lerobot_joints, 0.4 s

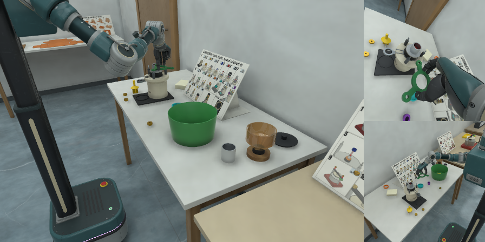R joints 42 27 -51 96 52 -67 -5, 542 8 981, -1 -2 -100, 58 81 -2, 61, tips 14 8 124, 23 84 125, 6 84 125, -10 43 56, -22 42 50. Torso joints 844. Base. Camera 110 -1186 1333, 36 80 -48, 90 -43 -4
{"j1.pos": 41.9, "j2.pos": 27.4, "j3.pos": -51.4, "j4.pos": 96.0, "j5.pos": 52.1, "j6.pos": -67.0, "j7.pos": -5.5, "grip.pos": 63, "thumb_x.pos": 14.4, "thumb_y.pos": 7.8, "thumb_z.pos": 124.2, "index_x.pos": 23.3, "index_y.pos": 83.8, "index_z.pos": 125.4, "middle_x.pos": 6.2, "middle_y.pos": 83.5, "middle_z.pos": 125.3, "ring_x.pos": -10.0, "ring_y.pos": 42.9, "ring_z.pos": 56.1, "little_x.pos": -21.9, "little_y.pos": 41.8, "little_z.pos": 50.4, "t1.pos": 844.3, "forward.pos": 0.0, "left.pos": 0.0, "turn_left.pos": 0.0}

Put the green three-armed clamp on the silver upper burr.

{"j1.pos": 50.9, "j2.pos": 13.2, "j3.pos": -55.6, "j4.pos": 80.4, "j5.pos": 60.2, "j6.pos": -68.6, "j7.pos": -21.5, "grip.pos": 48, "thumb_x.pos": 14.4, "thumb_y.pos": 30.8, "thumb_z.pos": 122.3, "index_x.pos": 23.3, "index_y.pos": 77.1, "index_z.pos": 125.6, "middle_x.pos": 6.1, "middle_y.pos": 69.1, "middle_z.pos": 122.7, "ring_x.pos": -10.2, "ring_y.pos": 42.3, "ring_z.pos": 55.9, "little_x.pos": -21.4, "little_y.pos": 41.4, "little_z.pos": 50.7, "t1.pos": 844.3, "forward.pos": -0.2, "left.pos": -0.1, "turn_left.pos": 0.0}
